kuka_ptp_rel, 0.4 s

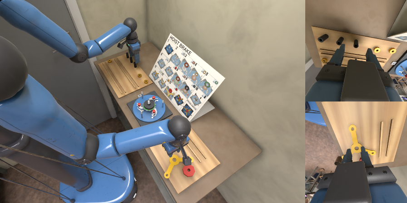R joints 22 0 105 0 -105 -111, 411 -345 80, 0 0 -100, 100 -1 0, 30. L joints 10 20 81 0 -101 -10, 550 297 89, 0 0 -100, 0 -100 0, 67. Torso joints 803. Base. Camera 210 -524 790, 30 52 -80, 86 -51 -1

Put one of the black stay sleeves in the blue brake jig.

L: PTP_REL {A1 0.11, A2 0.10, A3 -0.44, A4 0.01, A5 0.34, A6 -0.10}
